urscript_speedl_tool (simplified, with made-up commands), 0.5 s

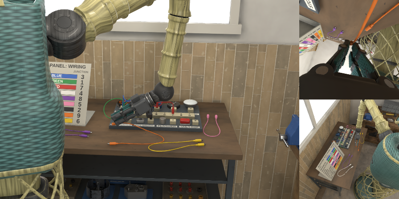R -128 672 1569, -86 50 -13, 16 3 -99, 11. Base. Camera 775, 1 35 94, 100 -2 0

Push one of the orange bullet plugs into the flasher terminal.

speedl(in_tool([-0.055, -0.033, -0.131, -0.21, 0.90, -0.44]), a=5)
rq_move(255)
set_base([0.000, 0.000, 0.002])
